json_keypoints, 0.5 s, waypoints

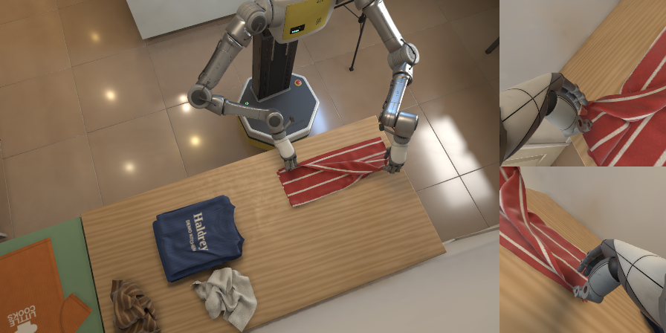R 587 -278 863, 24 0 -97, 97 1 24, 30, tips 15 28 134, 25 74 135, 7 74 135, -11 74 131. L 786 95 937, -8 4 -100, -90 42 9, 30, tips 15 -28 134, 25 -74 136, 6 -74 136, -11 -74 131. Base. Camera 1038 -688 2459, -30 14 -94, 41 91 0
{"right": {"points": [558.6, -277.1, 979.9, 563.1, -277.9, 857.4, 611.7, -277.5, 869.5], "thumb": [14.8, 27.5, 134.1], "index": [24.6, 73.7, 135.3], "middle": [6.7, 73.9, 135.4], "ring": [-11.4, 74.1, 131.2]}, "left": {"points": [795.0, 90.3, 1056.6, 762.8, 105.4, 939.2, 808.2, 84.1, 934.8], "thumb": [14.8, -27.6, 134.1], "index": [24.7, -74.2, 135.5], "middle": [6.4, -74.1, 135.6], "ring": [-11.5, -74.3, 131.1]}, "base": [0.0, 0.0, 0.000]}

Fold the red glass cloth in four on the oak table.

{"right": {"points": [562.7, -259.2, 941.5, 576.3, -259.9, 819.7, 623.4, -262.1, 835.1], "thumb": [15.1, 27.5, 134.1]}, "left": {"points": [794.8, 90.2, 1056.7, 762.9, 105.2, 939.3, 807.8, 84.2, 935.0], "thumb": [15.1, -27.5, 134.1], "middle": [6.4, -74.0, 135.5]}}
